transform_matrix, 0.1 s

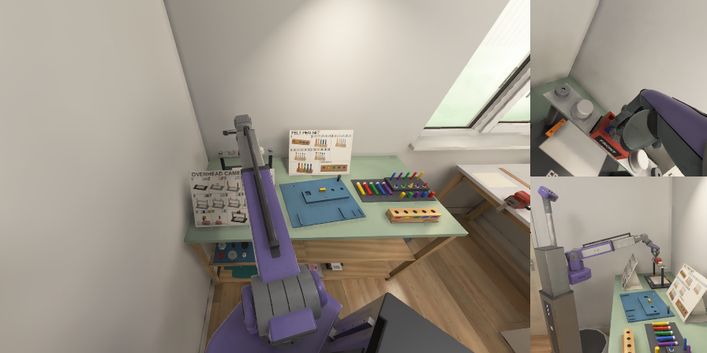R 682 -450 1093, 2 -3 -100, 79 -62 4, 0, tips 15 42 122, 23 54 121, 6 53 123, -8 29 65, -17 30 60. Base. Head -49 44. Camera 11 108 1667, 48 -54 -69, -75 -66 0
matrix: 0.617 0.786 0.020 0.682 0.787 -0.617 -0.035 -0.450 -0.015 0.037 -0.999 1.093; gripper: 0.000; thumb: 0.015 0.042 0.122; index: 0.023 0.054 0.121; middle: 0.006 0.053 0.123; ring: -0.008 0.029 0.065; little: -0.017 0.030 0.060
base: 0.000 0.000 0.000
head: -0.847 0.759

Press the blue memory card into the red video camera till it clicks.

matrix: 0.617 0.787 0.020 0.682 0.787 -0.616 -0.035 -0.451 -0.015 0.037 -0.999 1.093; thumb: 0.015 0.061 0.113; index: 0.021 0.047 0.118; middle: 0.005 0.043 0.118; ring: -0.008 0.028 0.062; little: -0.016 0.030 0.062
